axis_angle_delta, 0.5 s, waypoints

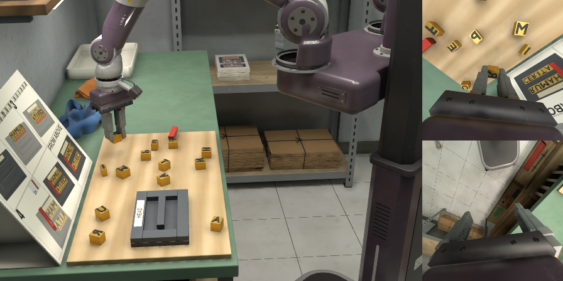R 330 -115 200, 0 0 -100, 0 100 0, 94. L 436 461 85, 1 0 -100, 2 100 0, 25. Base. Camera -659 1138 675, 66 -61 -44, -69 -73 -2

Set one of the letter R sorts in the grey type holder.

right position: 0.0 0.0 0.0; rotation: 0.74 -0.67 -0.03 0.1
left position: -18.8 5.9 0.0; rotation: 0.00 0.01 -1.00 29.6; gripper: 1.1
base: 0.0 0.0 0.0
